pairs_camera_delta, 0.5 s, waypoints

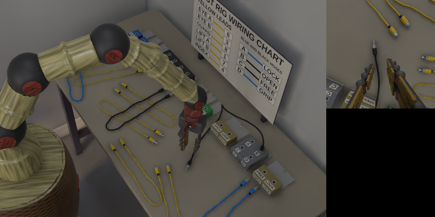R 103 143 1734, -1 65 76, -89 -36 29, 33. Base. Camera 1502, 1 -63 -78

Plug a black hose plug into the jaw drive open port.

position x=-5 y=+4 z=-3 rotation rx=-1.5 ry=+21.3 rz=+25.3 | base forward=+0 left=+0 turn_left=+0.0
